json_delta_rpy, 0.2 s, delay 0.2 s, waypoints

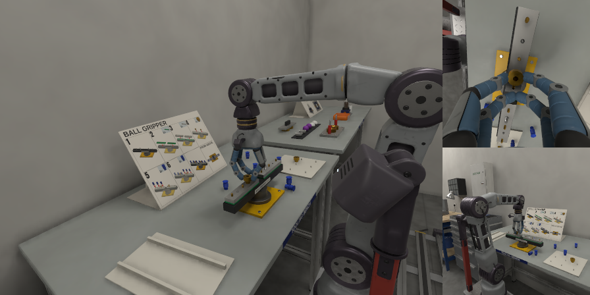R 604 18 117, 0 0 -100, 98 22 0, 20, tips 18 -18 146, 18 18 146, -18 5 142, -18 -7 143. Base. Camera 254 590 424, 59 -75 -30, -80 -60 -8

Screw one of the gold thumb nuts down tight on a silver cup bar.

{"arm": {"position": {"x": -16.4, "y": 5.2, "z": 0.0}, "rotation": {"roll": 0.0, "pitch": 0.5, "yaw": -54.6}, "grip": 0.04, "thumb": {"thumb_x": 0.1, "thumb_y": 10.5, "thumb_z": -3.4}, "index": {"index_x": 0.0, "index_y": -14.3, "index_z": -4.8}, "middle": {"middle_x": 0.0, "middle_y": -1.7, "middle_z": -0.9}, "ring": {"ring_x": 0.0, "ring_y": 2.4, "ring_z": -1.5}}, "base": {"forward": -0.1, "left": 0.2, "turn_left": 0.0}}
